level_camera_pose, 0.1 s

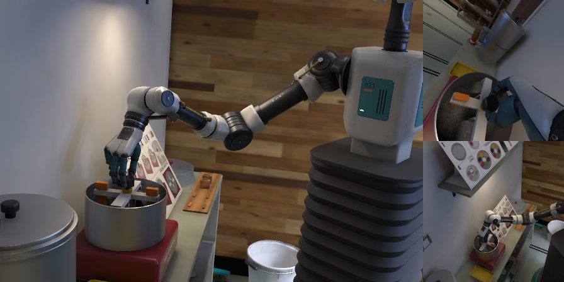R -191 444 1150, 0 100 0, -37 0 -93, 28, tips 14 25 124, 24 69 125, 5 66 124, -10 40 59, -21 40 54. Base. Camera 692, 2 27 96, 100 -8 0
R452611537500600500463500407028t500500500i500500500m500500500r500500500l500500500 B500500500

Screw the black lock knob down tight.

R453611538500600500425500433013t506532488i498483495m500487495r500501498l500500498
